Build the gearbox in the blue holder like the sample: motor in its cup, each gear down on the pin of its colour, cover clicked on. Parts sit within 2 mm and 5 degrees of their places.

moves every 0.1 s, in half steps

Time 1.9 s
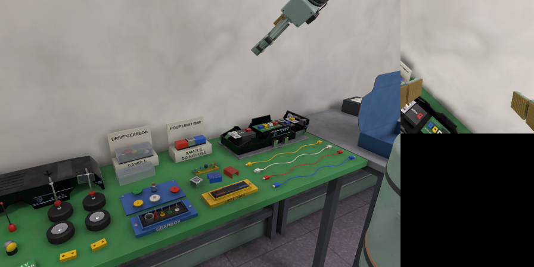C525 R564528518460558571558456569176e609370415

hold
R490508493499498496500
R476518482498494490500
R454534467495490482500
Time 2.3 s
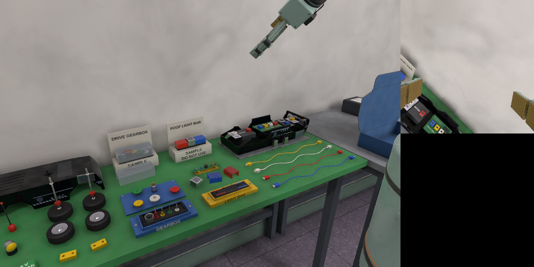C525 R560531516460561569553454571176e607370415

R436548454494486475500
R424556446492484470500
R423558445491482472500
R424556443490480473500
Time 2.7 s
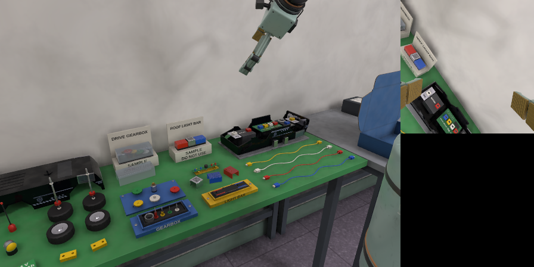C525 R544543504467571562534448578176e594372415

R424556443488480475500
R424556443485480478500
R423558445484478479500
R426556445483478480500
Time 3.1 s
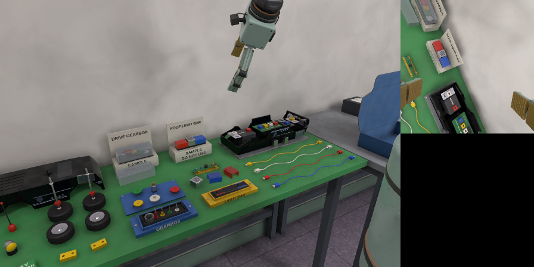C525 R528555492473582550513451586176e580375415

R423556445484478482500
R423556445484478485500
R423556445481480488479
R423554445481480490500
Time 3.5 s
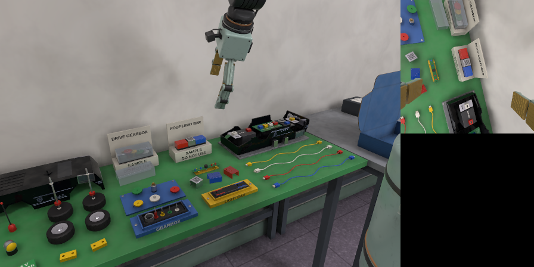C525 R512568480477590537494461592176e565382417

R421552446482480493460
R421552446480480495462
R420550448479482496460
R434536459482486499468
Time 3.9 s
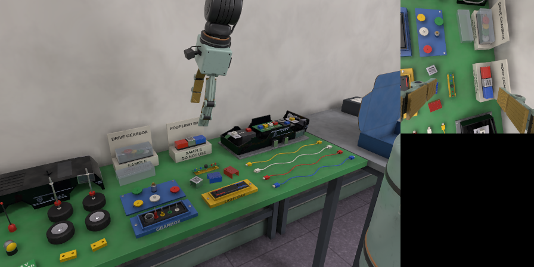C525 R496581467478595522480474594123e550390420

R457514478489490500500
R472500489492494503500
R474498495494496503500
R476504493494496503500
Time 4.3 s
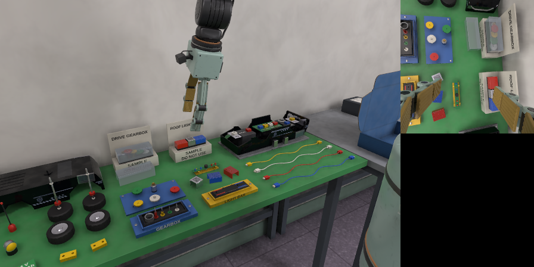C525 R491584464477596516476479595113e546394421

R481506490494496503500
R481506490494496503500
R480510492494496503500
R480512489496496501479
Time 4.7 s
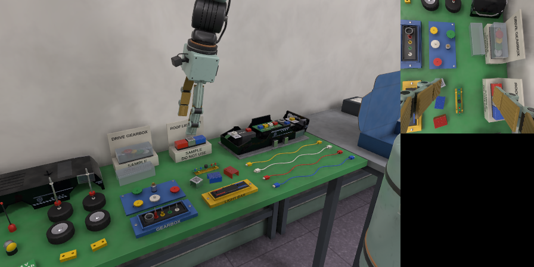C525 R487586462476596511474482595113e543396423

R464522477492492503500
R440540459485488504460
R423556447482486507471
R421556443479484510464
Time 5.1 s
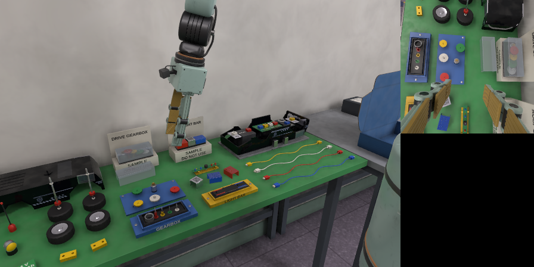C525 R474596452473596499466491594067e534404425

R423554445480484514500
R424558449482486516500
R433570454483488514500
R447582466486492514500
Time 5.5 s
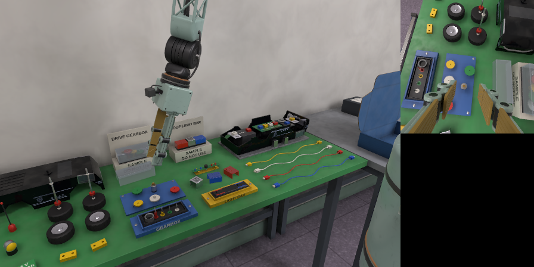C525 R459610441467593485457499590050e521418430

R466582478492494511500
R483568489494498509500
R496544496497500506500
R500526500
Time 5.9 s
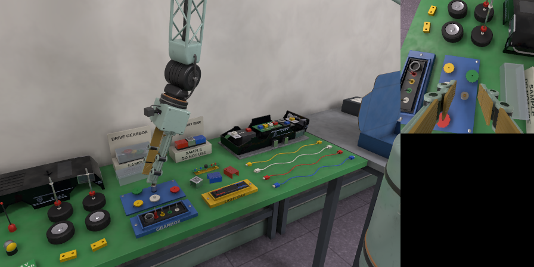C525 R456623439463591481456501590050e513432436

R501510499
hold
hold
hold
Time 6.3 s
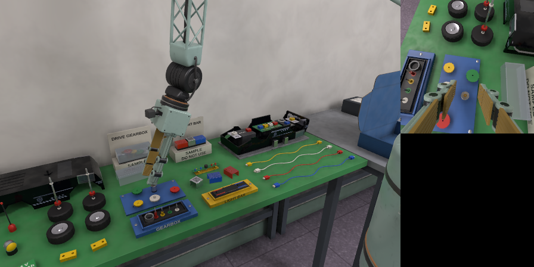C525 R456624439462591481456500590050e513433437

R503514500
R504526499
R503532497
R501528499500500500484
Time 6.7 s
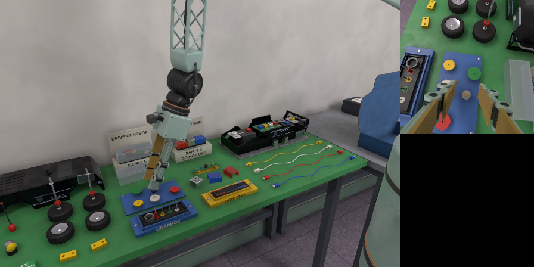C525 R456629439463591481456501590050e511437438

R500522500
R499512501
hold
hold
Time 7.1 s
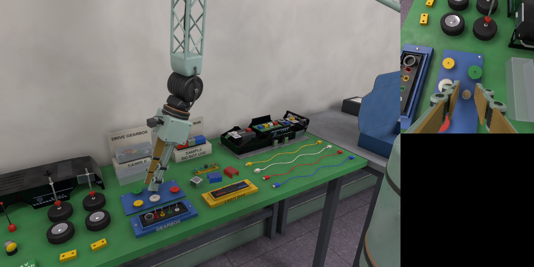C525 R456631439463591481456501590034e509440439

hold
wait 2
R500500500500500500466
hold
hold
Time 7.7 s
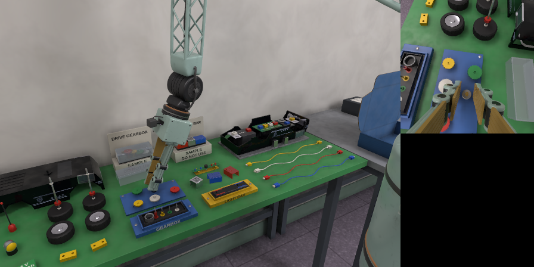C525 R456631439463591481456500590022e509440439

hold
hold
hold
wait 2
R501480499
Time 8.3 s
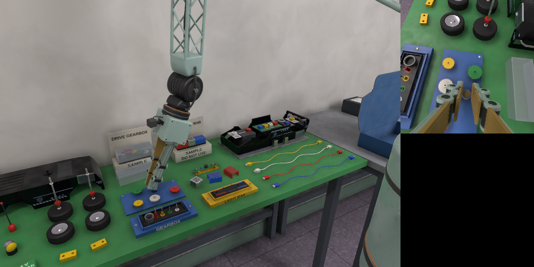C525 R456631439463591481456501590019e509440439

R501462493
R504456462
R504468426501500499500
R505482402
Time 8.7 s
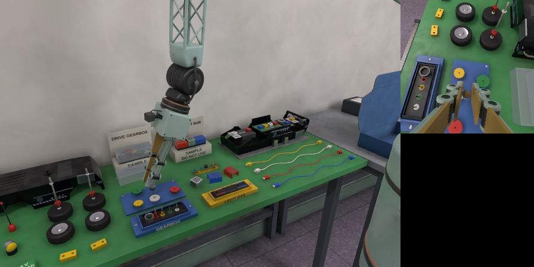C525 R457623428462591482456499590019e510431432

R510494395
R507500395
R507502398
R507502418
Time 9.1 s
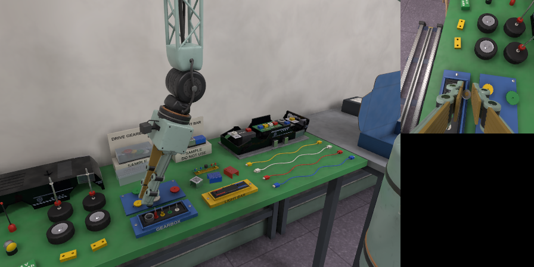C525 R458623406463591483456499590019e504428416

R505504443497500500500
R502506469
R501510487
hold
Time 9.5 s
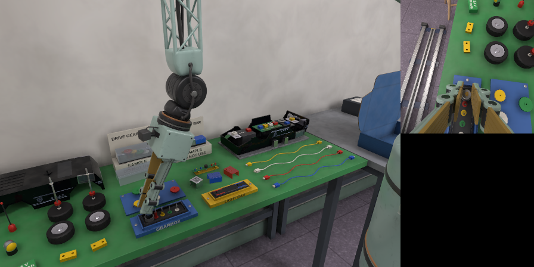C525 R459624400463591482457500590019e501429411

hold
hold
hold
R500504500
R500508500
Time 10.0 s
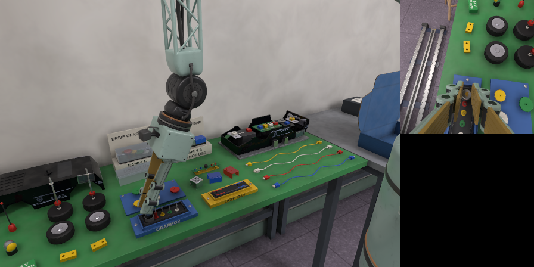C525 R459624401463591482456500590019e500430411

R500514500
R500518500
R499518501
R500514500
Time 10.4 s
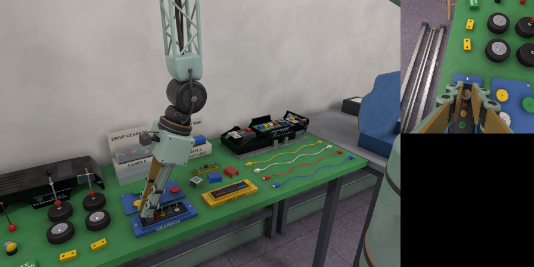C525 R459628401463591482456500590019e499433412

R500508500
R500502500
hold
hold
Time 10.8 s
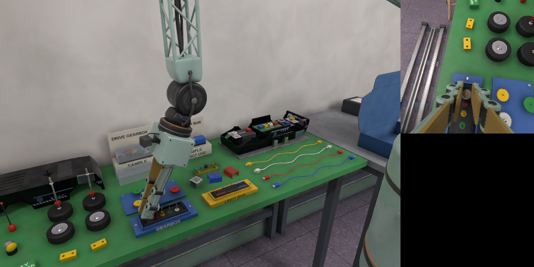C525 R459628401463591482456500590019e498434413

R500502500500500500510
R500502500500500500509
hold
hold
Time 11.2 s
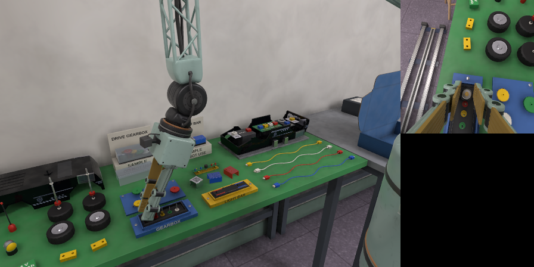C525 R459629401462591482456500590028e498434413

hold
hold
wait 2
R500478500
R499458507
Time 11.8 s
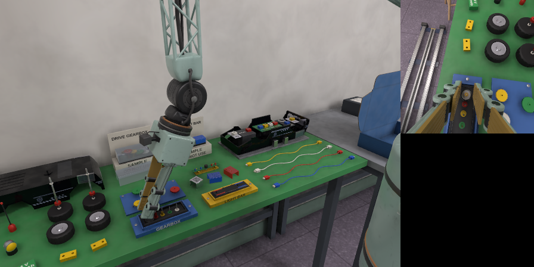C525 R459626401462591482457500590028e499433412

R501460542
R497480581499500499494
R499496605
R499504602
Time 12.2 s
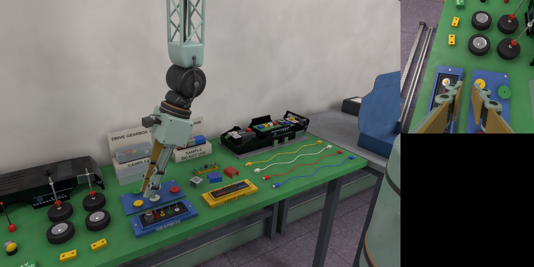C525 R459622418463591481456501590022e507428421

R498524574501500499500
R496540541
R497534514
R499518504
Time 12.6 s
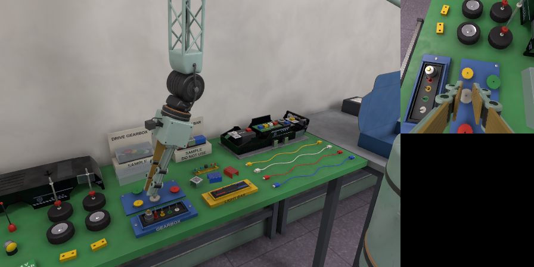C525 R458628426464591481456501590022e507435430

R500506500
hold
hold
hold
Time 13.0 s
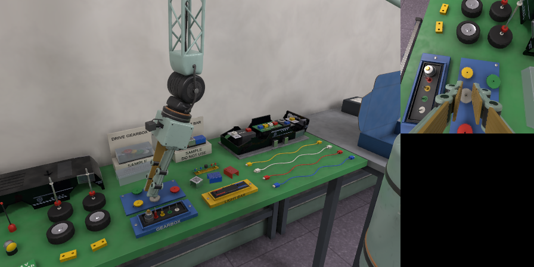C525 R458629426463591482456500590022e507435430

R500510500
R500520500
R500520500
R500512500
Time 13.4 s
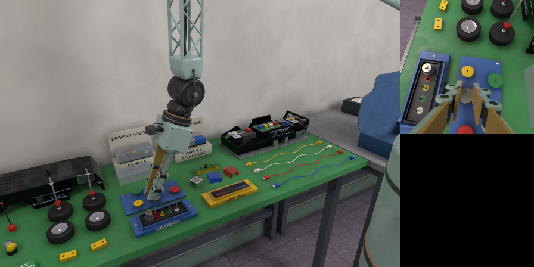C525 R458632426464591482456500590022e505438431

R500504500
hold
hold
R500500500500500500478
hold
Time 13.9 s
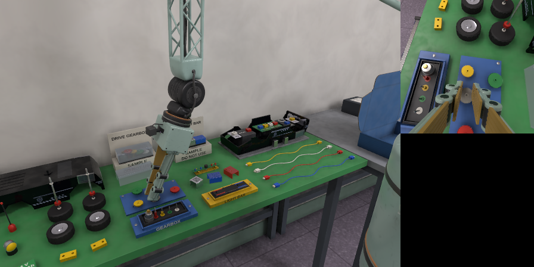C525 R458632426463591482456500590021e505439431

hold
hold
hold
hold
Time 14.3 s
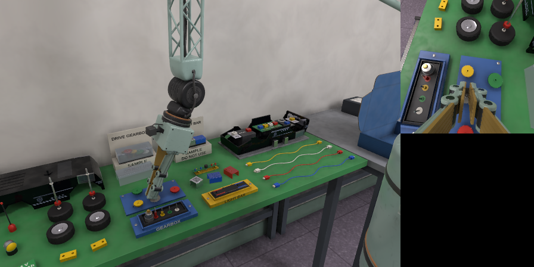C525 R458632426463591482456500590007e505439431

R500482500
R503462497
R518450484
R538454470
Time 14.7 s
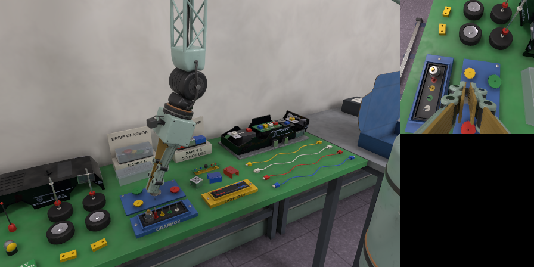C525 R461624424463591483457500590007e508432429

R559472451
R573490439
R567504442
R552504455
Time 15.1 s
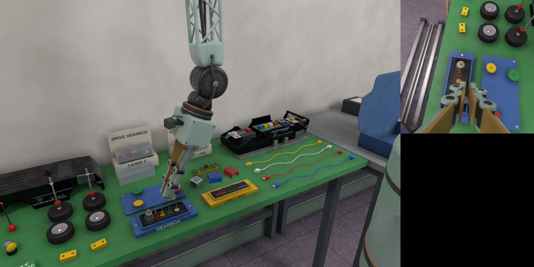C525 R475622413462591483457499590007e510427425

R532504473
R515502484
hold
hold
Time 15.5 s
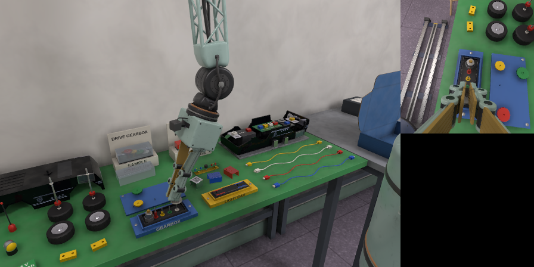C525 R478622410463591482456500590007e510427424

hold
R500504500
R500510500
R499520501
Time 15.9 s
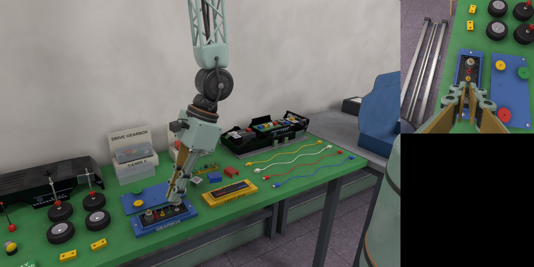C525 R478624410463591482456500590007e509428425

R501530501
R501530501
R500522500501500501500
R500512500
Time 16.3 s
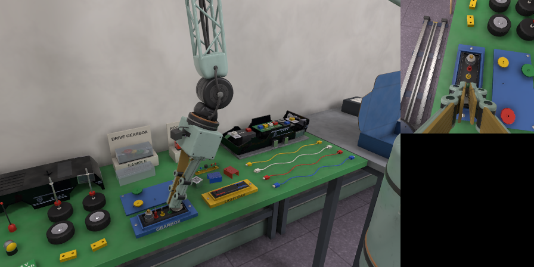C525 R478629410463591482456500590007e506434427

hold
hold
R500502500500500500510
R500502500500500500509
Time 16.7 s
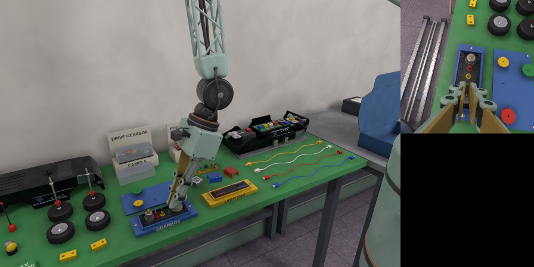C525 R478629410463591482456500590014e505434427

hold
hold
hold
hold
R497478500500500500531
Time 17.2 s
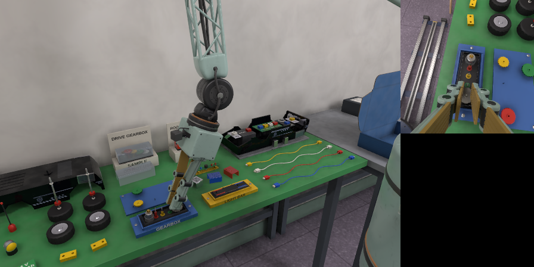C525 R478629410463591482456500590017e505434427

R493454504
R473438519
R450442538
R427464552497500500500
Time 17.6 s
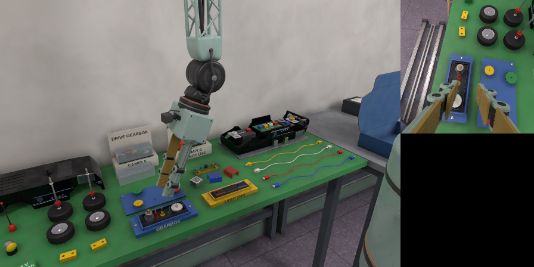C525 R470617415463591482456500590047e512423424

R416486561499500501500
R409500565
R412502562500500503500
R416514561
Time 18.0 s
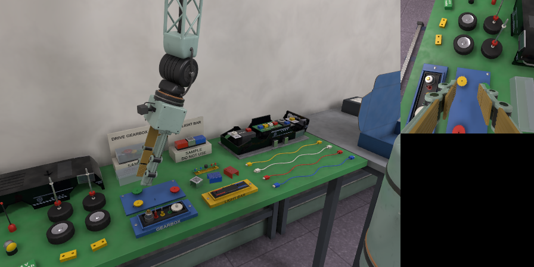C525 R452617429464591481456501590048e512426427

R423532556500502506500
R448546536
R473550516
R490536504
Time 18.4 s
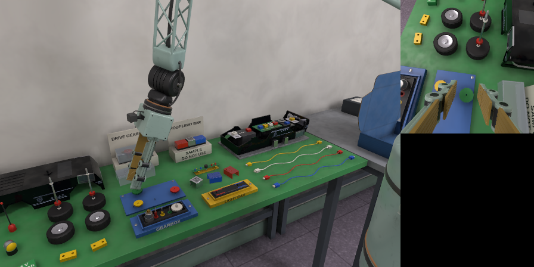C525 R442627436463591480456501590048e506437432

R497518500
R500506500
hold
hold
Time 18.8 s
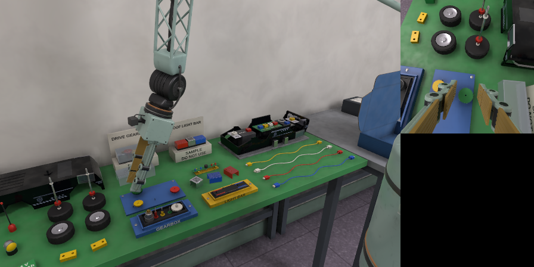C525 R442628436461590481456500590048e505439432

hold
R500514500
R501528499
R501528499
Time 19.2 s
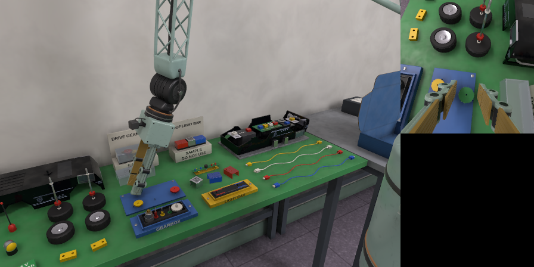C525 R442632436462590481456500590048e504442433

R500516500
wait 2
R500500500
hold
R500500500500500500460
